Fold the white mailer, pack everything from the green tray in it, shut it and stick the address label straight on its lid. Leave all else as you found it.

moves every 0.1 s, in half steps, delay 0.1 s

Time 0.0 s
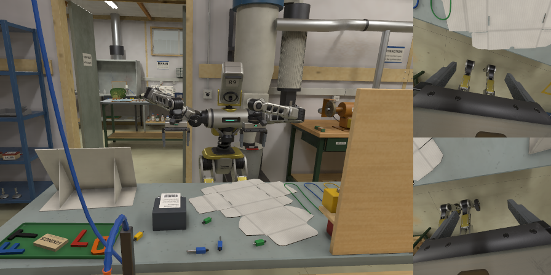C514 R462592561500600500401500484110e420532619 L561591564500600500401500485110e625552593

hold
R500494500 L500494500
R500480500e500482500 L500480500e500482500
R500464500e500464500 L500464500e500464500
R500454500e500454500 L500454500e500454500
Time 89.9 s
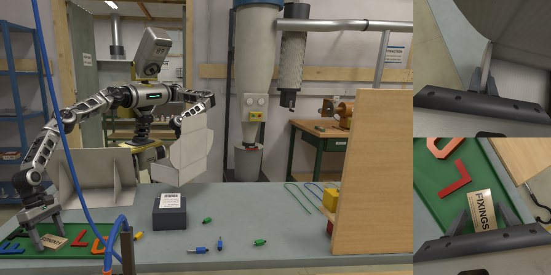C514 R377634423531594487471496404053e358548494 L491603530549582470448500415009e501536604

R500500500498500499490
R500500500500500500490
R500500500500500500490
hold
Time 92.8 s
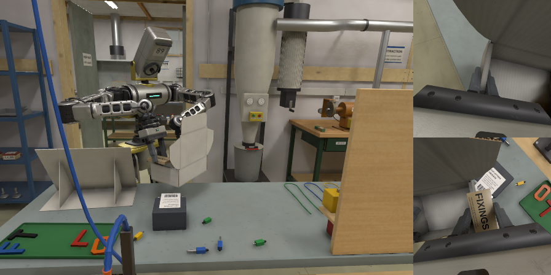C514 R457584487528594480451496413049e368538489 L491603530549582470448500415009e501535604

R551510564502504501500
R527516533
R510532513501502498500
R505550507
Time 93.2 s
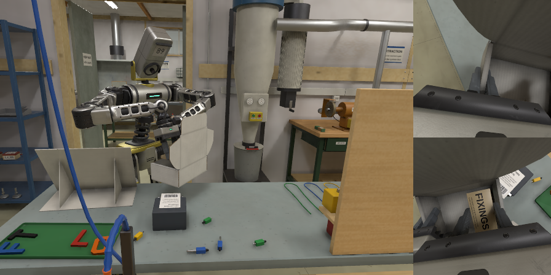C514 R467588499527594479448496414049e383543488 L491603530549582470448500415009e501535604

R503576503e497520503
R502592501
R500578500
R499552502498500499514
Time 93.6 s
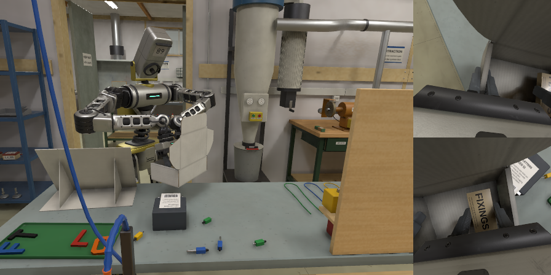C514 R467604499527594480448496415049e383547489 L491603530549582470448500415009e501536604

R497524500498500499511
R498508499500500500500
hold
hold
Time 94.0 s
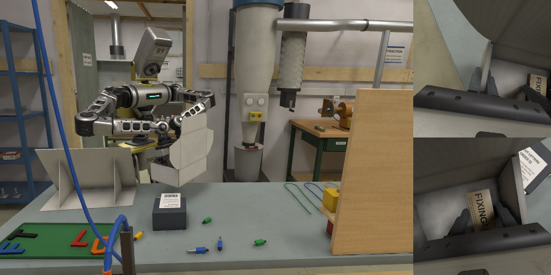C514 R467608499527594479448496415060e383550490 L491603530549582470448500415009e501535604

hold
R500452500
R500406500
R498394499
R497408497500502500500
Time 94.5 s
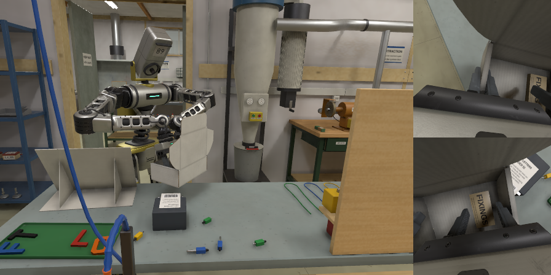C514 R467596499528594479448496415060e383545489 L491603530549582470448500415009e501535604

R491436489502504501500
R481464479502508501500
R464484456503518503500e464480499
R446494433504526501500
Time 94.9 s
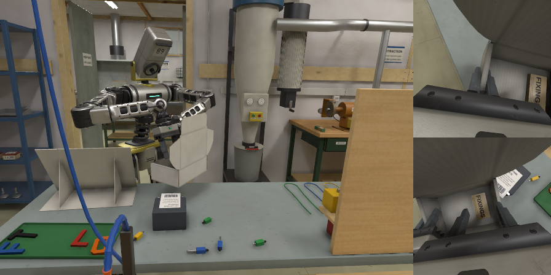C514 R464584495526594479444497417060e379540488 L491603530549582470448500415009e501535604

R429500414506534502500
R418502402506538502500
R412506396507540501500
R411510398507542501473
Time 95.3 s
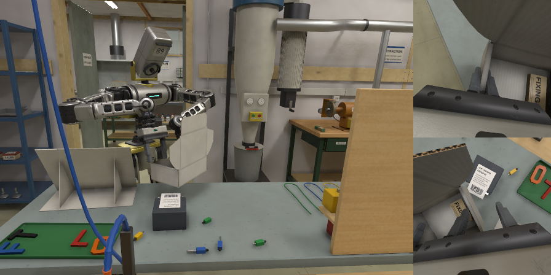C514 R451583479520595477427499431060e368538489 L491603530549582470448500415009e501535604

R408518404507542504500
R407526408507542504500
R404538413506544502500
R403548420506544502500
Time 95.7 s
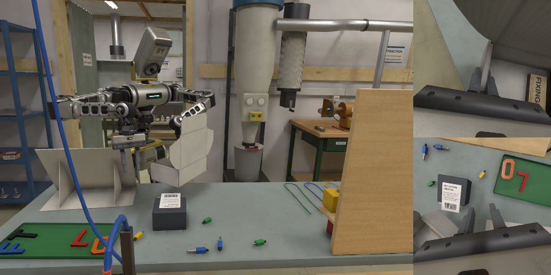C514 R431587458511597478410501457033e356536493 L491603530549582470448500415009e501535604

R403554426506542502500
R405560427506540502500
R414574432506534502500
R424588438504526501500
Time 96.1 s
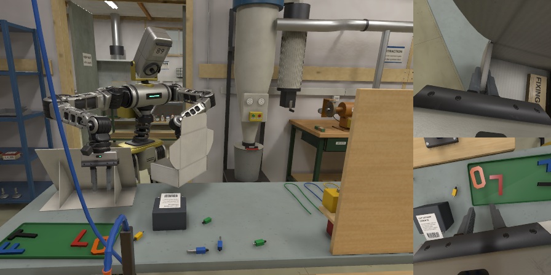C514 R408601439502598481400500491033e352536494 L491603530549582470448500415009e501535604

R440602447502514501500
R455604457500506500500
R477568475e525520492
R494526492
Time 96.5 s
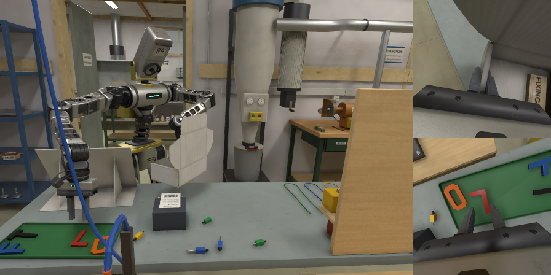C514 R395622428500599483400500502033e358542493 L491603530549582470448500415009e501536604

hold
hold
R502500501
hold
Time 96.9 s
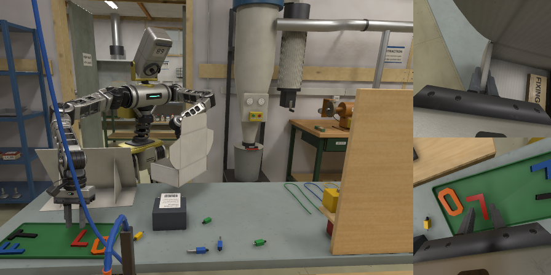C514 R395623428500599483400500501033e358542493 L491603530549582470448500415009e501536604

R500516500500502500500
R500546500500508500500
R501560498500510500500
R500554500
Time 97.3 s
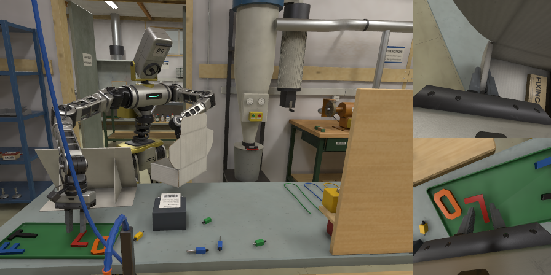C514 R395631427499599483400500506033e361546492 L491603530549582470448500415009e501536604

R500534500
R500514500
hold
hold
